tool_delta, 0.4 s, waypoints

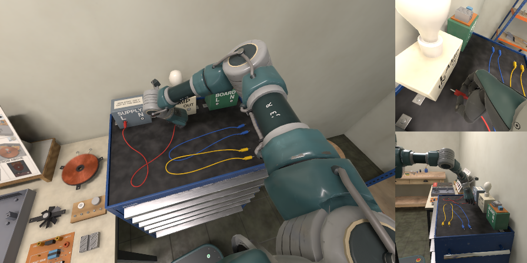R -103 576 510, -27 93 25, 94 20 27, 1, tips 18 35 106, 18 57 108, 7 45 63, -10 43 56, -22 42 50. Base. Head -25 52. Camera 1567, 0 79 62, 100 0 0

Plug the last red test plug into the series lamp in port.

R522502507501500498499t501505498i501494497m500500501r500500500l500500500 B500500500
